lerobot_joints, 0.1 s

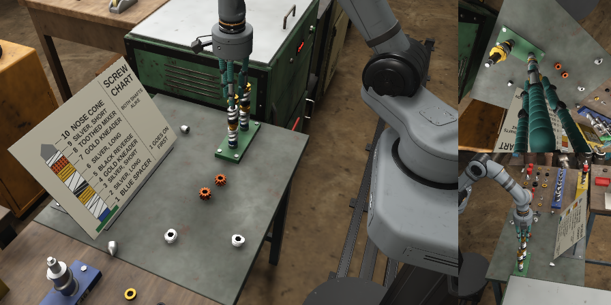R joints 49 -36 33 99 -15 56 82, 531 -209 209, -1 0 -100, -94 35 1, 31. Torso joints 820. Base. Camera 265 612 841, 23 -67 -70, -95 -32 -1
{"j1.pos": 49.5, "j2.pos": -35.8, "j3.pos": 33.5, "j4.pos": 99.2, "j5.pos": -14.7, "j6.pos": 55.8, "j7.pos": 81.9, "grip.pos": 24, "t1.pos": 819.6, "forward.pos": 0.0, "left.pos": 0.0, "turn_left.pos": 0.0}

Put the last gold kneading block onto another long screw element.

{"j1.pos": 49.8, "j2.pos": -36.2, "j3.pos": 34.9, "j4.pos": 100.6, "j5.pos": -13.5, "j6.pos": 52.2, "j7.pos": 82.9, "grip.pos": 20, "t1.pos": 819.6, "forward.pos": 0.0, "left.pos": 0.0, "turn_left.pos": 0.0}
